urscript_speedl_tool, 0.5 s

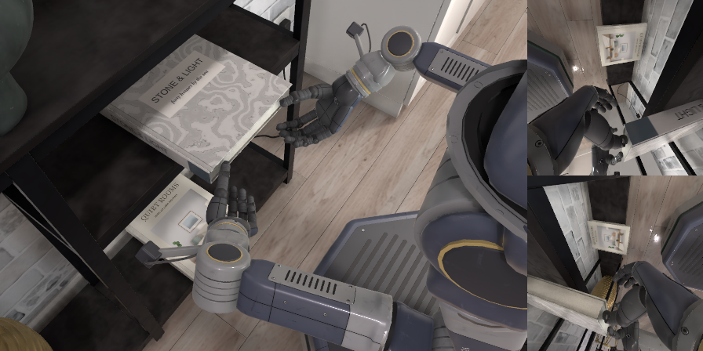R 43 640 544, -94 -1 -33, -1 100 0, 62, tips 13 8 124, 21 85 125, 4 85 125, -12 85 122, -27 88 109. L -63 640 397, 2 0 100, 1 -100 0, 61, tips 12 -9 124, 21 -85 125, 4 -85 126, -13 -86 122, -28 -88 109. Camera 1189, 0 84 54, 100 0 0

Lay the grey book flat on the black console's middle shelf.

speedl(in_tool([0.011, 0.000, 0.007, 0.00, 0.00, 0.00]), a=5) # right
rq_move(92) # right
set_thumb([0.004, -0.001, 0.001]) # right
set_index([0.000, 0.000, 0.000]) # right
set_middle([0.000, 0.000, 0.000]) # right
set_ring([0.000, 0.000, 0.000]) # right
set_little([0.000, 0.000, 0.000]) # right
speedl(in_tool([0.010, -0.001, 0.007, 0.00, 0.00, 0.00]), a=5) # left
rq_move(90) # left
set_thumb([0.005, 0.001, -0.001]) # left
set_index([0.000, 0.000, 0.000]) # left
set_middle([0.000, 0.000, 0.000]) # left
set_ring([0.000, 0.000, 0.000]) # left
set_little([0.000, 0.000, 0.000]) # left
